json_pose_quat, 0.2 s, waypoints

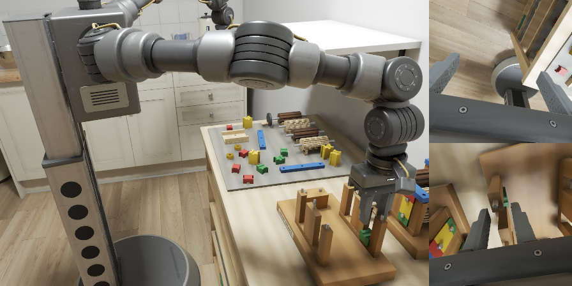R 543 -642 114, 0 -1 -100, -99 14 0, 31. L 552 310 220, 0 0 -100, 0 -100 0, 110. Base. Camera 85 -1048 575, 25 85 -46, 95 -31 -5
{"right": {"position": [0.543, -0.642, 0.114], "rotation": [0.002, 0.656, -0.755, 0.004], "gripper": 0.031}, "left": {"position": [0.552, 0.310, 0.220], "rotation": [0.000, -1.000, 0.000, 0.000], "gripper": 0.110}, "base": [0.000, 0.000, 0.000]}

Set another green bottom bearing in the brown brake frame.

{"right": {"position": [0.540, -0.638, 0.162], "rotation": [0.003, 0.656, -0.755, 0.003], "gripper": 0.037}, "left": {"position": [0.551, 0.310, 0.220]}}
